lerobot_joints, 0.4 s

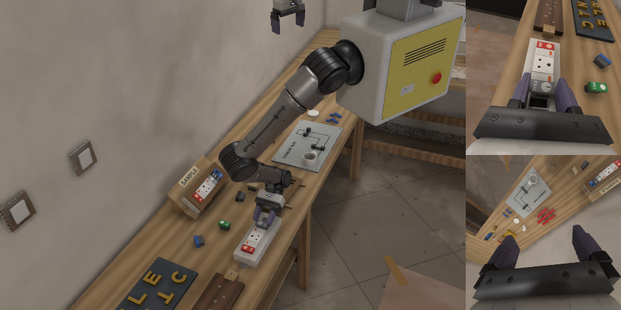R joints 105 8 -85 94 106 -96 88, 444 68 630, 0 0 -100, 0 100 0, 94. L joints 21 45 -90 90 39 -110 9, 153 398 74, -46 76 -47, 85 52 0, 44. Torso joints 600. Base. Camera -789 943 1208, 72 -35 -60, -49 -86 -9
{"right_j1.pos": 105.5, "right_j2.pos": 7.7, "right_j3.pos": -84.9, "right_j4.pos": 94.0, "right_j5.pos": 105.9, "right_j6.pos": -95.9, "right_j7.pos": 87.8, "right_grip.pos": 100, "left_j1.pos": 20.7, "left_j2.pos": 44.7, "left_j3.pos": -89.6, "left_j4.pos": 89.9, "left_j5.pos": 39.2, "left_j6.pos": -110.4, "left_j7.pos": 9.5, "left_grip.pos": 46, "t1.pos": 600.4, "forward.pos": 0.0, "left.pos": 0.0, "turn_left.pos": 0.0}

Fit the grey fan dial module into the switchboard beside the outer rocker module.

{"right_j1.pos": 105.5, "right_j2.pos": 7.7, "right_j3.pos": -84.9, "right_j4.pos": 94.0, "right_j5.pos": 105.9, "right_j6.pos": -95.9, "right_j7.pos": 87.8, "right_grip.pos": 100, "left_j1.pos": 20.4, "left_j2.pos": 43.7, "left_j3.pos": -89.8, "left_j4.pos": 87.7, "left_j5.pos": 38.8, "left_j6.pos": -109.2, "left_j7.pos": 8.9, "left_grip.pos": 35, "t1.pos": 600.2, "forward.pos": 0.0, "left.pos": 0.0, "turn_left.pos": 0.0}
